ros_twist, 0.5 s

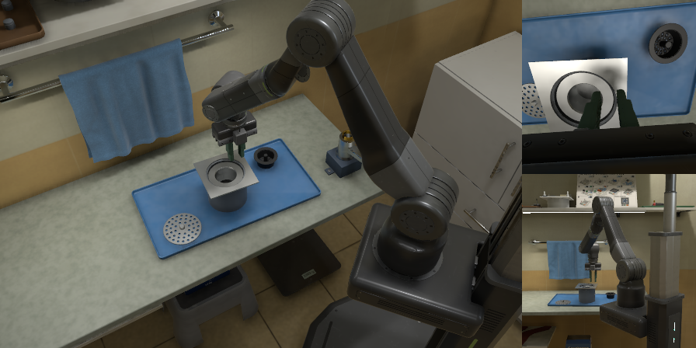R 561 -129 926, 0 0 -100, -67 -75 0, 21. Camera 139 747 1928, 25 -62 -75, -93 -36 -1

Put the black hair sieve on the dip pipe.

twist: {linear: {x: -0.058, y: -0.186, z: -0.051}, angular: {x: 0.00, y: 0.00, z: 0.00}}
gripper: {position: 0.021}
